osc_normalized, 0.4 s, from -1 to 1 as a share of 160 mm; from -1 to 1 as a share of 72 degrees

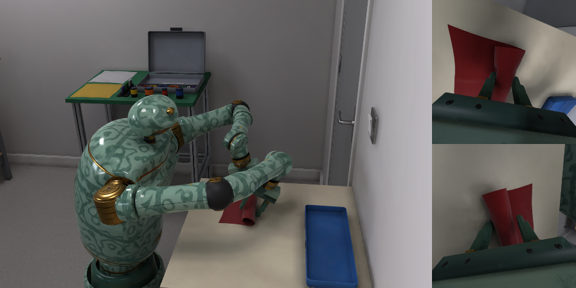R 497 52 27, -43 -3 -90, -90 -8 43, 54. L 480 171 27, 28 2 -96, 96 9 28, 35. Base. Camera 741 -1263 933, -24 87 -44, 97 25 -3

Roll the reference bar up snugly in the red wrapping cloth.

[0.000, 0.003, 0.001, 0.005, 0.004, 0.000, 0.47, 0.005, -0.001, -0.003, -0.001, -0.002, 0.000, 0.02, 0.000, 0.000, 0.000]
